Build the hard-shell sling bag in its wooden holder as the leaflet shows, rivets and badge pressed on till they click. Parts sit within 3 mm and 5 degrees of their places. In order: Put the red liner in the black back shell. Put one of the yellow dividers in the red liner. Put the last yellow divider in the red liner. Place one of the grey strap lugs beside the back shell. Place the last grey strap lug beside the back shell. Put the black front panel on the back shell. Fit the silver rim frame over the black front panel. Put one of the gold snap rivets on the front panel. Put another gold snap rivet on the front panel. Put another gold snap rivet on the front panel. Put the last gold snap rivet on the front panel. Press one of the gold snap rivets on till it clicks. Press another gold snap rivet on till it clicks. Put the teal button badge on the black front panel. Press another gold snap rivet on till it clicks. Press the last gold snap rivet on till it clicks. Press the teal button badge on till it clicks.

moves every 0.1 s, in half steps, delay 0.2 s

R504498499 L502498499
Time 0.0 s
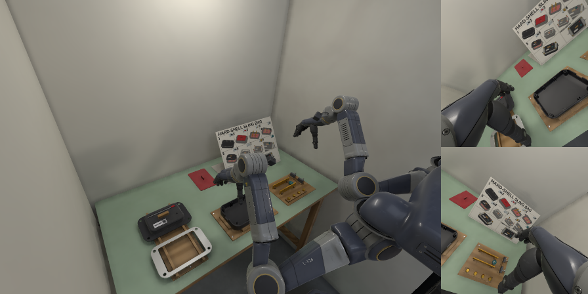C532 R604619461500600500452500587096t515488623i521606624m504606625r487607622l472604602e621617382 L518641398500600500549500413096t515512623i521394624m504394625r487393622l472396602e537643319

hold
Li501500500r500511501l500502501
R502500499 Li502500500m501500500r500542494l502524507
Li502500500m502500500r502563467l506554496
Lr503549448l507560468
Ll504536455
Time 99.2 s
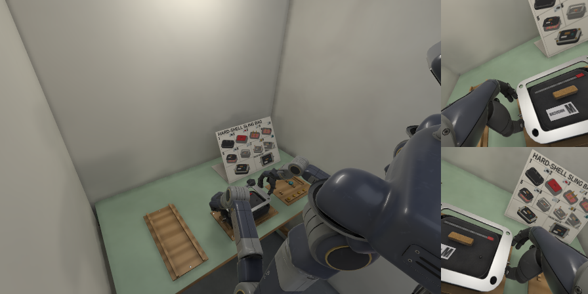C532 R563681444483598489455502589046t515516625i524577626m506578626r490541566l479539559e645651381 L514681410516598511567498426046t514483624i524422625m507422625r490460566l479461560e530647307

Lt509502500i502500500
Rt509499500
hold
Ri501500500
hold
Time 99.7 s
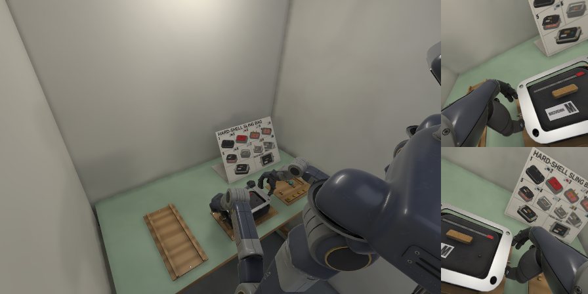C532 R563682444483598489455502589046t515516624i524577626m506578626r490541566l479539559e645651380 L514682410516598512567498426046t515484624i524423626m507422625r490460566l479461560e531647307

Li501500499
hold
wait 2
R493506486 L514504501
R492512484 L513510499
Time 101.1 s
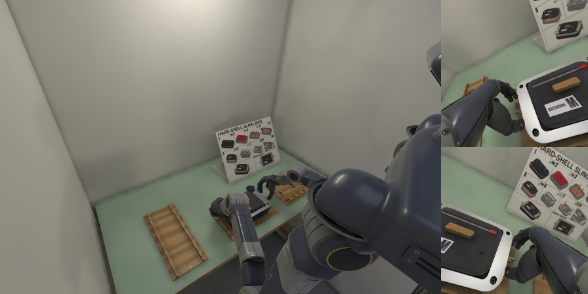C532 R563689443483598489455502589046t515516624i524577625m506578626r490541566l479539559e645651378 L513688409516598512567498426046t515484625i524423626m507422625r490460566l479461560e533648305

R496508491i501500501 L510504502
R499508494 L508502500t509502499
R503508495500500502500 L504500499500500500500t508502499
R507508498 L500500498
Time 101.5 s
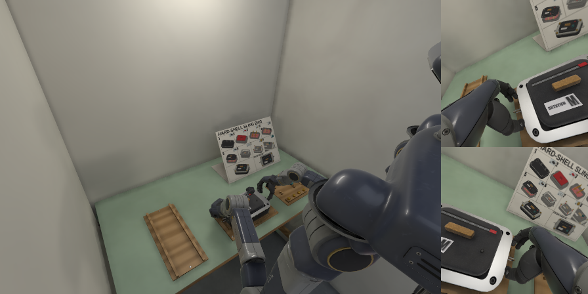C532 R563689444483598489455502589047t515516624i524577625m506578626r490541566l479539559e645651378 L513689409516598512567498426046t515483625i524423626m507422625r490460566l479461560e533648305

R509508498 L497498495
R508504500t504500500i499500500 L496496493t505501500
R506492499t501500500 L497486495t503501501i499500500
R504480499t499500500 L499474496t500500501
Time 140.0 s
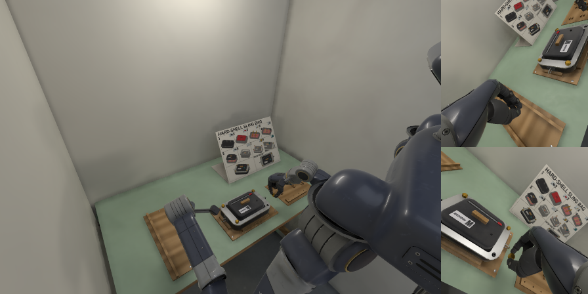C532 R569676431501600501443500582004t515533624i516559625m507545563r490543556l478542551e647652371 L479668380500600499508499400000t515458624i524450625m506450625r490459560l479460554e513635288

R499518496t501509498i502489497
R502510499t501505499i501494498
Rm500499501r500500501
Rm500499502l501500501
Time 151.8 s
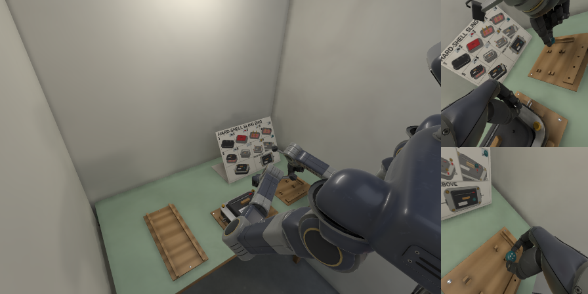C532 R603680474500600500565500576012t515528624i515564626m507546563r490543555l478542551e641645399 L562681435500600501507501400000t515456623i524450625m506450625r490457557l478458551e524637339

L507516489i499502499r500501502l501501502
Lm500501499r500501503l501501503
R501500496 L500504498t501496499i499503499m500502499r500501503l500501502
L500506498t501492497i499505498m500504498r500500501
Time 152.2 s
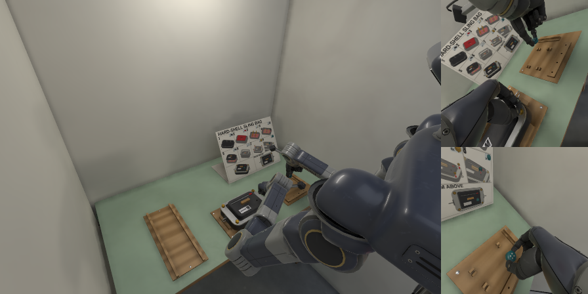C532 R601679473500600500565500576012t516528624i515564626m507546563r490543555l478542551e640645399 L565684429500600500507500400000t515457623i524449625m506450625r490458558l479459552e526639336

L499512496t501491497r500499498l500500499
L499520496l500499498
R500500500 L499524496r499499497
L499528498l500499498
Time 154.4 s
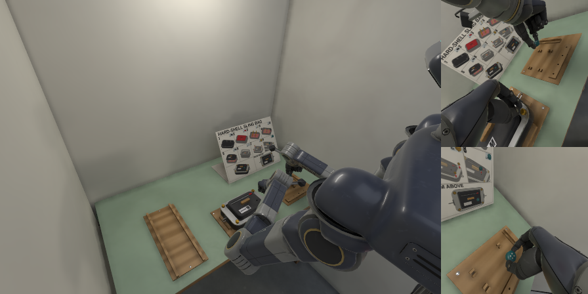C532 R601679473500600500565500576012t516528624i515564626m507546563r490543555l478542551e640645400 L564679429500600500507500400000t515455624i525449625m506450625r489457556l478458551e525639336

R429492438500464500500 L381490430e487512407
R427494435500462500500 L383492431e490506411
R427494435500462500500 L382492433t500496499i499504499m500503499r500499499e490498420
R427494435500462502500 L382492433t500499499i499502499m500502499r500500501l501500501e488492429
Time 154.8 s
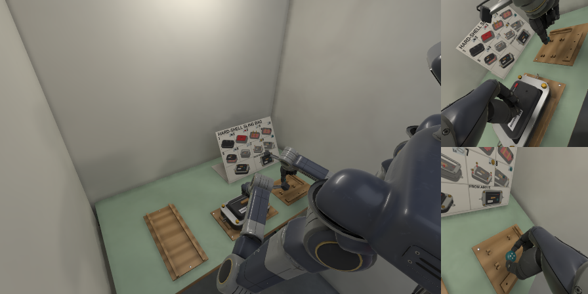C532 R589678462500600500547500588012t516528624i515564626m507546563r490543555l478542551e639647395 L541675416500600501508501400000t515455624i524449625m506450625r489457556l478458551e520641316

R427494435500462502500 L383492431t500499499i499502499m500501499r500501502l501501502e484486437
R427494433500462500500 L385492431t500499499r500502504l501501503
R427492435500462500500e483494510 L394492438
R429492436500462500500e482492514 L417492451
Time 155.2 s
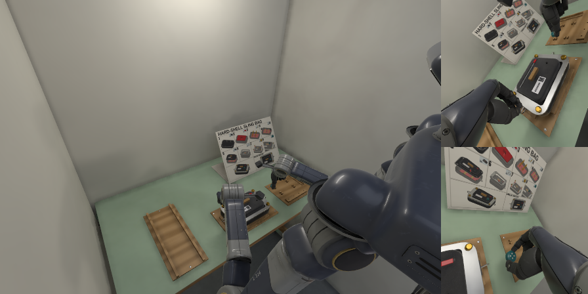C532 R572677448500600500519500598012t516528624i515564626m507546563r490543555l478542551e638647393 L515673402500600501507501400000t515457624i524449625m506450625r490457557l478459552e518640300

R432494439498464501500 L446494469l500501501
R451506455498472501500 L471498483
R473514475500484502500 L488498491
R490514489500494502500 L497498495
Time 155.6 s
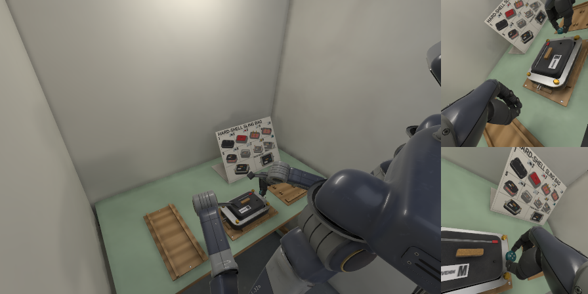C532 R554675433500600500488500599012t516528624i515564626m507546563r490543555l478542551e633646396 L495672391500600500507500400000t515457623i524449625m506450625r490459560l478460554e515637291

R499510496
R502506499
R504502501500500500500 L502500500
hold
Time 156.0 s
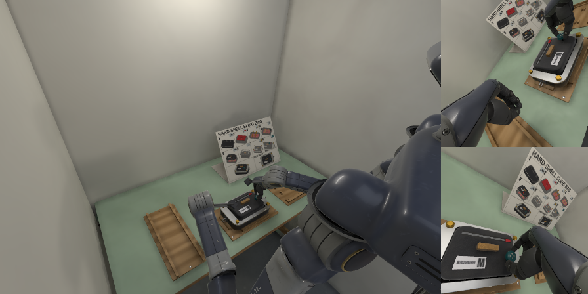C532 R551678431500600500483500599012t516528624i515564626m507546563r490543555l478542551e632646395 L494671390500600500507500400000t515457623i524449625m506450625r490459560l478460555e515637291

hold
Rt500510498i501489497
hold
R503498497
hold
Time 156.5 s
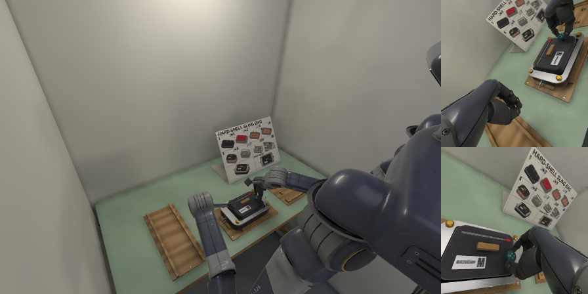C532 R552678431500600500483500599012t516528624i515564626m507546563r490543555l478542551e633646395 L494671390500600500507500400000t515457623i524449625m506450625r490459560l478460555e515637291

hold
R504498499
Lm499501500
hold
hold
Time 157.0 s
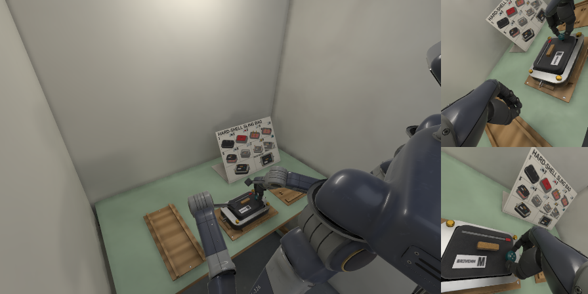C532 R552678430500600500483500599012t516528624i515564626m507546563r490543555l478542551e633646395 L494671390500600500507500400000t515457623i524449625m506450625r490459560l478460555e515637291

hold
Lt501499499
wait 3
R502500499500476500500
R502500499500450500500
R502500499500438500500 Lm501501500
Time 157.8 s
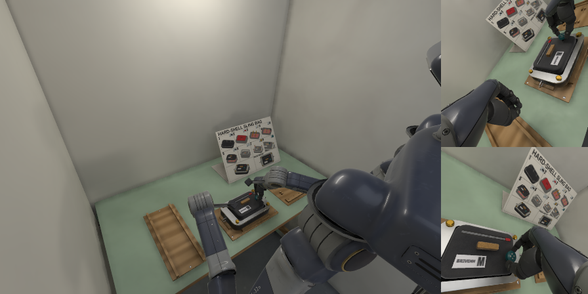C532 R552678430500600500481500598012t516528624i515564626m507546563r490543555l478542551e633646395 L494672390500600500507500400000t515457623i524449625m505450625r490459560l478460555e515637291

R502498500500436502500e538508486
R502498500501444502500 Lm501501499
R504500501502456500500
R502500499500470500500 Lm500501499
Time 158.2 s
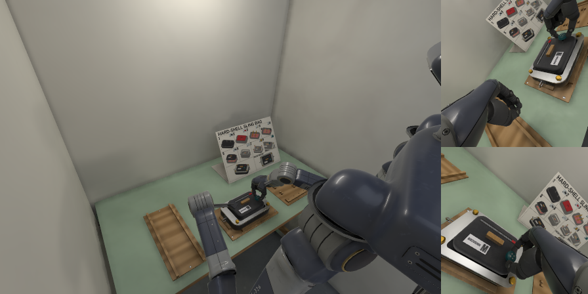C532 R552678431500600500436500577012t516528624i515564626m507546563r490543555l478542551e642648391 L494671390500600500507500400000t515457623i524449625m506450625r490459560l478460555e515637291

R502500499500484500500
hold
R502498499
R502498499500500502500
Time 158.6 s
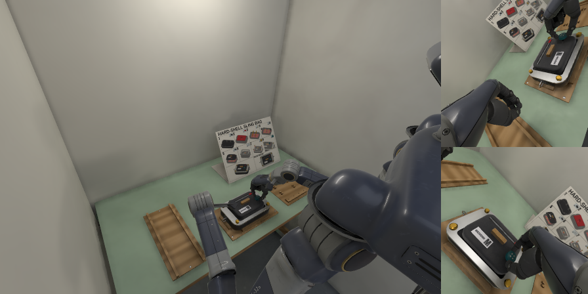C532 R552679430500600500426500567012t516528624i515564626m507546563r490543555l478542551e644649390 L494672390500600500507500400000t515457623i524449625m506450625r490459560l478460555e515637291

hold
hold
hold
hold
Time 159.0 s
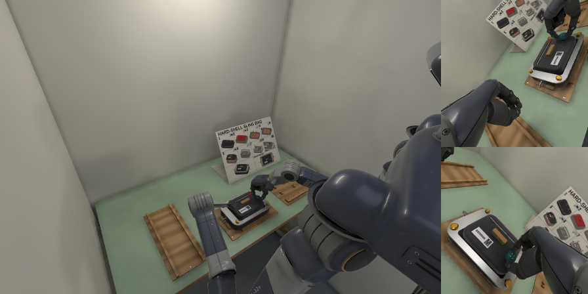C532 R552678430500600500425500567012t516528624i515564626m507546563r490543555l478542551e644649390 L494671390500600500507500400000t515457623i524449625m506450625r490459560l478460555e515637291

hold
R502504500500500498500
R500508500
R500508500 Lt500498500
R500508500500498500500
R502508499
R502506499
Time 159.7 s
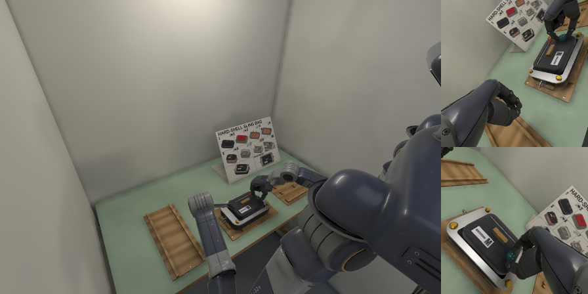C532 R552680431501600500425500567012t516528624i515564626m507546563r490543555l478542551e644649390 L494672390500600500507500400000t515458623i524449625m506450625r490459560l478460555e515637291

R502504499
R502504500
hold
hold
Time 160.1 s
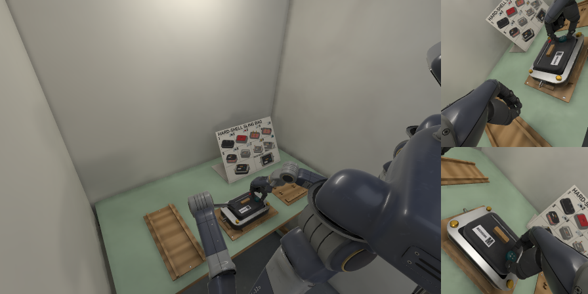C532 R552681431501600500425500566012t516528624i515564626m507546563r490543555l478542551e644649390 L494671390500600500507500400000t515457623i524449625m506450625r490459560l478460555e515637291

Rt500507498i501492498
Rt500502499i500497499
R502500499t500499500i500501500
Rt500498500i500502500
Rt500497500i500503500
Rt500496500i500504500
Rt500493500i500511500m500498504r500499504l501498504
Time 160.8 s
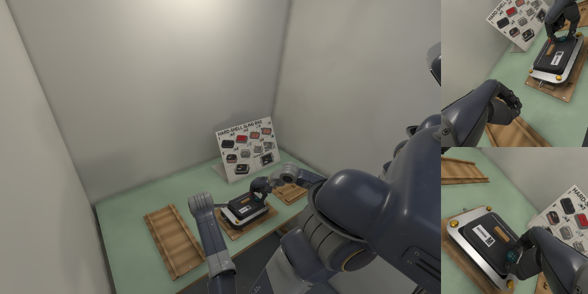C532 R552682431501600500425500566016t515525624i515566625m507546563r490543555l478542551e644649390 L494672390500600500507500400000t515457623i524449625m506450625r490459560l478460555e515637291

Rt500495500i500511500m500499506l500499503 Lt501498499
Ri500509499m500500506r500498506l501498505
Rm499500506r500499503l500500503
Ri500499500m499499505l500500503
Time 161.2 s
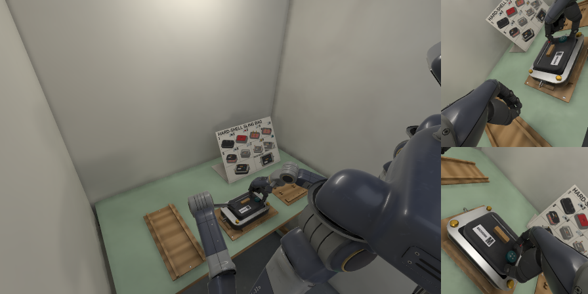C532 R552682431501600500425500566026t515520624i515576625m507544567r490542559l478540554e644649389 L494671390500600500507500400000t515457623i524449625m506450625r490459560l478460555e515637291

Ri500497501m500499504r500500502l500500502
Rm500500502
R502492500i500497500r500500502l501500501
R504484501r500500502l501500501 L506498501
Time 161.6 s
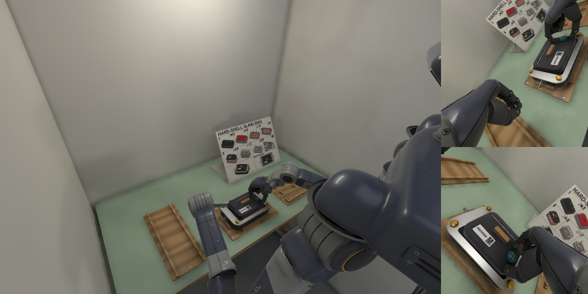C532 R552682431501600500425500566026t515519624i515576626m506543574r490541563l478540558e644649390 L494671390500600500507500400000t516457623i524449625m506450625r490459560l478460555e515637291

R510470502500502500500i500499500r500500502 L527500517
R520460509l500499501 L553502535
R553464529500506500500r500500501e518502492 L581504556
R589476548500512500500e531508466 L602508574
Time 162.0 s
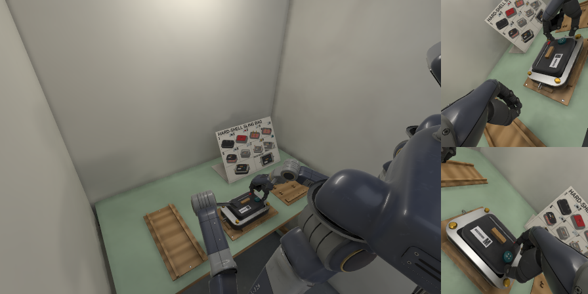C532 R553677431501600500425500567026t515519624i515575625m506544574r490540565l479539559e644649390 L498672393500600500507500400000t516457623i524449625m506450625r490459560l478460555e515637292

R608484557500516500500 L612510580
R611484559500516500500 L613510578e498502578
R609484559500514500500 L611510578e498496584
R607486559500514500500 L609510577e505492592
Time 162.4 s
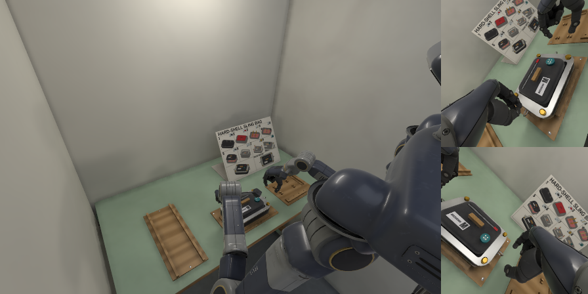C532 R572672442500600500432500573026t515519624i515575626m506544574r490540566l478539560e649650383 L520674408500600500507500400000t516457623i524449625m506450625r490459560l478460555e516640305

R604486556500514500500 L607508577e510488597
R595486551500512500500 L600510573e517486594
R569490537500510500500 L574514553e519490568
R546494523 L544518529t500499499e516494537
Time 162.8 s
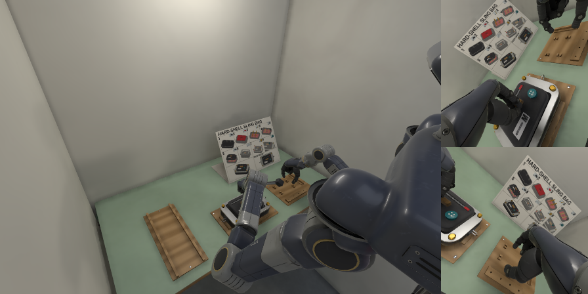C532 R597669456500600500441500581026t515519624i515575626m506544574r490540566l478539560e651651377 L546677427500600499507499400000t516457623i524449625m506450625r490459560l478460555e518637330

R524496510500504498500 L516514510
R512496503 L502506500
L499510496t501496499i499503499r500500501
R500498500500500500500 L499516496t501492498i499505499m500503499r500500499l501499499
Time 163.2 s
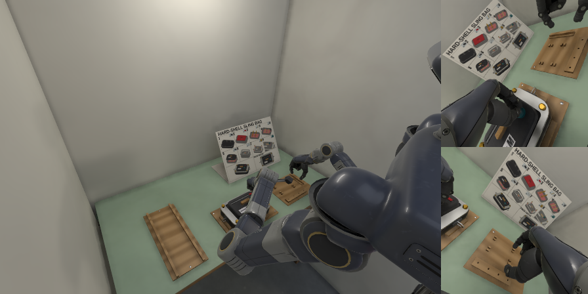C532 R604668459500600500444500583026t515519624i515575626m506544574r490540566l478539560e652651377 L552679432499600500507500400000t515458623i524449625m506451624r490459560l478460555e520636334

R500500500 L497520495t501491498r500499498l501499498
L499522496r500499497
Li498504498l500499498
L499524498m500504498r500499498
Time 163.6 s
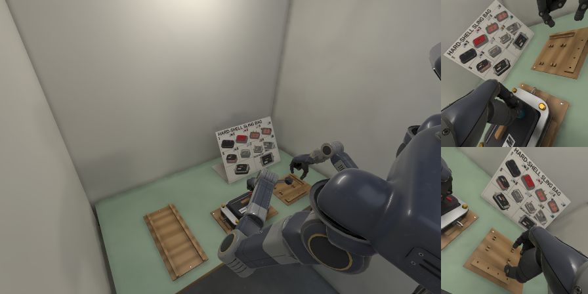C532 R604668459500600500444500583026t515519624i515575626m506544574r490540566l478539560e652651377 L552679431500600501507501400000t515457623i524450626m506451625r490458559l479459553e520636334

Lr500499498l500499499
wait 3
R500500502
R497500503
R497502503
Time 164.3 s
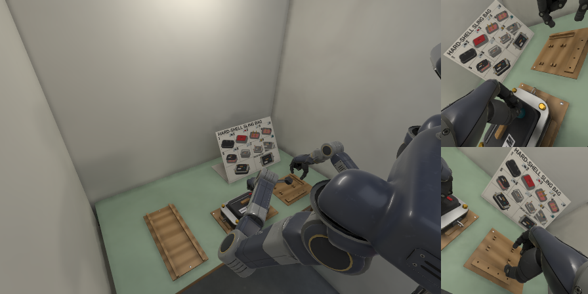C532 R604668459500600500444500583026t515519624i515575626m506544574r490540566l478539560e652651378 L552679431500600501507501400000t515457623i524450625m507451624r490457556l478458551e520636334

hold
hold
hold
L500510498
L502496499
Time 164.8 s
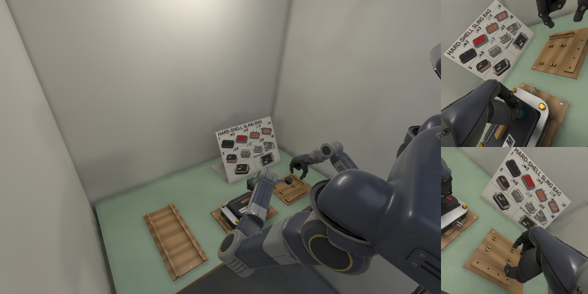C532 R604668459500600500444500583026t515519624i515575626m506544574r490540566l478539560e652651378 L552679432500600501507501400000t515457623i524450625m507451624r490457556l478458551e520636334

L499472496
L489450487m499504498
L459454457e478500464
L426470429e476512427
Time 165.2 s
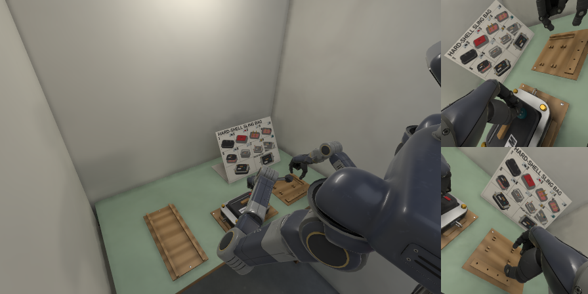C532 R604668460500600500444500583026t515519624i515575626m506544574r490540566l478539560e652651378 L552676431500600500507500400000t516457623i524450625m507450625r490457556l478458551e520636335

L407482414e485518406
L402486413e495516402
L402490411e502510404
L402490411t500496499i499504499m500502499r500499499l500500499e505504409
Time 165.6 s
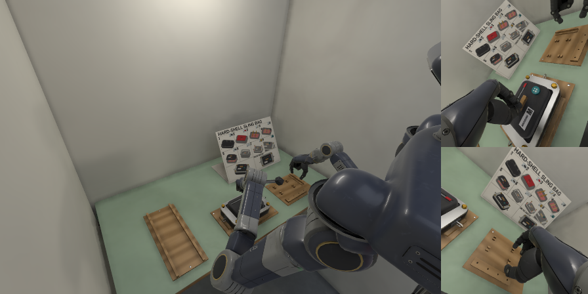C532 R604668460500600500444500583026t515519624i515575626m506544574r490540566l478539560e652651378 L533669415500600501508501400000t515456623i524449625m506450625r490457556l478458551e516639315

L402490411t500498499i499502499m500501499r500500501l501501501e507500417
L404490411r500501502l501501502e505494425
L406490412t500498499i500502499m499501499r500502503l501501503e504490433
L412490419r500501503e501486443
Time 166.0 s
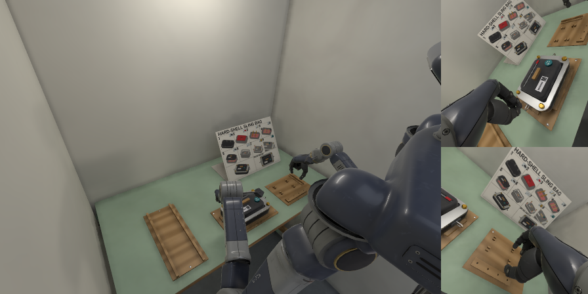C532 R604668460500600500444500583026t515519624i515575626m506544574r490540566l478539560e652651378 L511667396500600501508501400000t515457623i524449625m506450625r490457557l479459552e518640296

L434492439m500501500e499488461
L456496459m500501500l500500501e495490476
L476498478
L488498489
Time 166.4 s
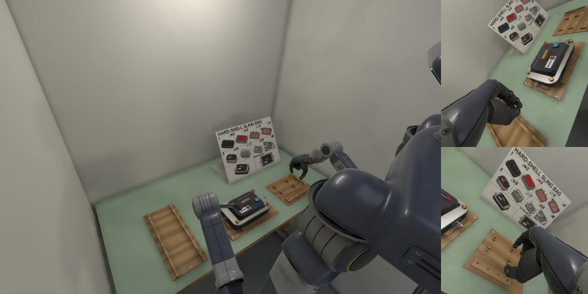C532 R604668460500600500444500583026t515519624i515575626m506544574r490540566l478539560e652651378 L496665382500600500507500400000t515457623i525449625m506450625r490458560l479459554e518638286

hold
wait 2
Lt500501500i499500500m500499500r500501501l501501501
Lt500510501i500491501m501490501r500501503l500500502
Lt500520502i501481501m501482501r500501505l500500503
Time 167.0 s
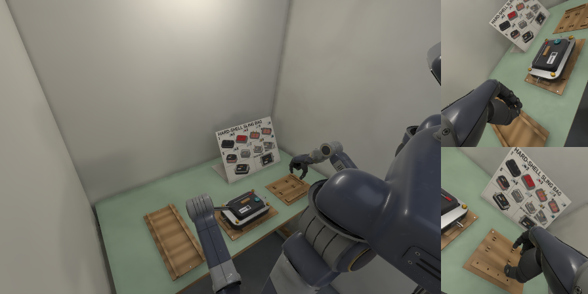C532 R604668460500600500444500583026t515519624i515575626m506544574r490540566l478539560e652651378 L494665381500600500507500400000t515457623i524449626m506449625r490459560l479460555e518637285

Lt500521501i501480500m500480500r500501505l500500503
Li499486499m500486499r500500502
Li499493499r500500501
Ll500501501
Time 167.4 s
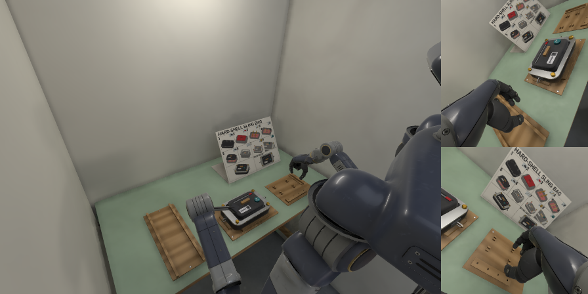C532 R604668460500600500444500583026t515519624i515575626m506544574r490540566l478539560e652651378 L494665381500600500507500400032t515477625i525430626m506430626r490460566l478460558e518637285

hold
hold
hold
hold
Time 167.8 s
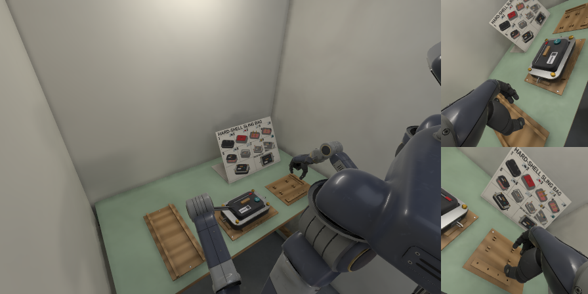C532 R604668460500600500444500583026t515519624i515575626m506544574r490540566l478539560e652651378 L494665381500600500507500400040t515481625i524426625m506426625r490460566l478461559e518637285

hold
hold
hold
hold
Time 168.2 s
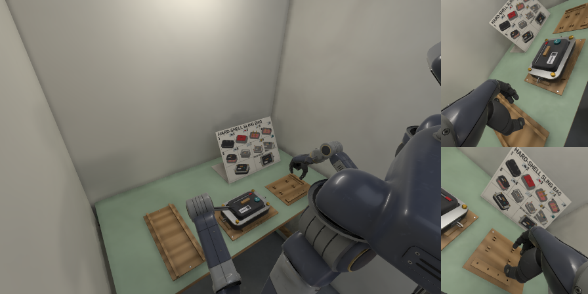C532 R604668460500600500444500583026t515519624i515575626m506544574r490540566l478539560e652651378 L494665381500600500507500400040t515481625i524426625m506426625r490460566l478461559e518637285

done
